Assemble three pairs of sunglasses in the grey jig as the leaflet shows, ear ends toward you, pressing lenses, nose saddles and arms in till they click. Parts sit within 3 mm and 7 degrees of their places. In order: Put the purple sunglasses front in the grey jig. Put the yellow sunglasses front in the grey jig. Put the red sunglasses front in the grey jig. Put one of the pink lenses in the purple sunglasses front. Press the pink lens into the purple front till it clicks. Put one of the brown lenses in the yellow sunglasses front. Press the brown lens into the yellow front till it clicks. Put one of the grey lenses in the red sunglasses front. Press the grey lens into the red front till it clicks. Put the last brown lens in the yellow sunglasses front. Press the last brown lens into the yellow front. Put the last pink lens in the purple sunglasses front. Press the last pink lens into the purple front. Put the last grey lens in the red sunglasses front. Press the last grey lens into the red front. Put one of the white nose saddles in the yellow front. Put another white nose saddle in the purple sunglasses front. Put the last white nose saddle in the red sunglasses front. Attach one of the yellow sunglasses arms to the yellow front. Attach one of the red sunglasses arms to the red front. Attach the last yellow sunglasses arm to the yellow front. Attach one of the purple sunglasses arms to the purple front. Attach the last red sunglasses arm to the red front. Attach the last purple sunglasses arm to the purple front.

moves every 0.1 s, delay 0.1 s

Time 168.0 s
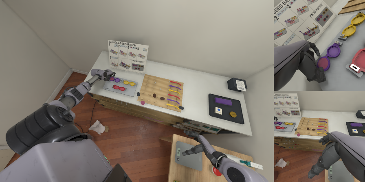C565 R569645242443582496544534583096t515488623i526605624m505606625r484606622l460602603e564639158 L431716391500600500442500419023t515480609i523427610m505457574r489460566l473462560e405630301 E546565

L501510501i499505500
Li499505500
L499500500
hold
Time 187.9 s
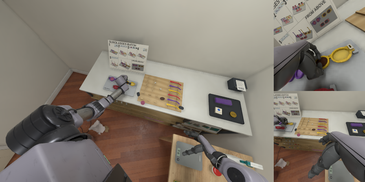C565 R569645242443582496544534583096t515488623i526605624m505606625r484606622l460602603e564639158 L471720380500600500493500400004t516467608i522439610m505456574r489460566l473462560e435647286 E546565

L520476480498517496500t500508501i501494499
L530482468497527494500t500504500
L537491460497535491500
L541498457499539488500
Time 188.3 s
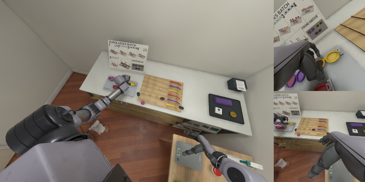C565 R569645242443582496544534583096t515488623i526605624m505606625r484606622l460602603e564639158 L478712373504600498471499404019t516477609i523430610m505456574r489460566l473462560e428648281 E546565

L540500457502540486500
L538506459504537486500
L535515463505530487500
L529521470504522489500
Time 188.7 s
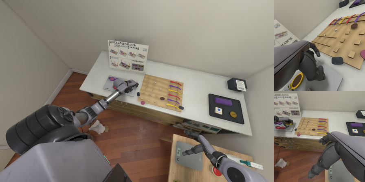C565 R569645242443582496544534583096t515488623i526605624m505606625r484606622l460602603e564639158 L496712354518598494425510435019t516477608i523429610m505456574r489460566l473462560e425649277 E546565

L519521481502513493500
L509514492501506496500
L503507497
hold
